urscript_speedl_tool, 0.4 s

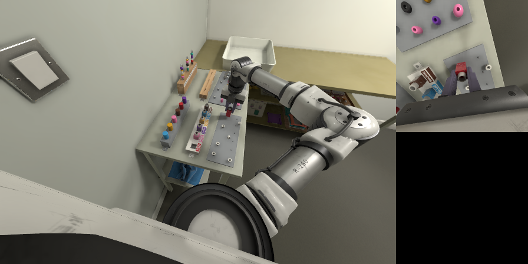R 167 478 515, 0 100 0, 89 0 -46, 23. Camera 544, 0 79 61, 100 0 0

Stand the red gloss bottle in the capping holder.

speedl(in_tool([-0.216, -0.064, -0.055, -0.01, 0.01, -0.15]), a=5)
rq_move(212)
